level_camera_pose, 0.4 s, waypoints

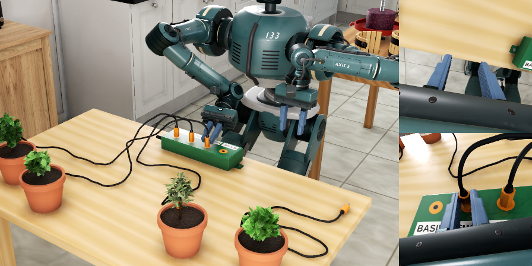R 39 784 1543, -39 40 -83, -90 0 43, 16. L 272 679 1409, -4 100 -8, -82 1 57, 44. Base. Camera 1613, 1 44 90, 100 -1 0
R510696636461540417410500543016 L568670602496600492418501557044 B500500500

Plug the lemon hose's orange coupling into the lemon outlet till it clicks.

R509696636461540417410500543030 L568670602495599491418501557044
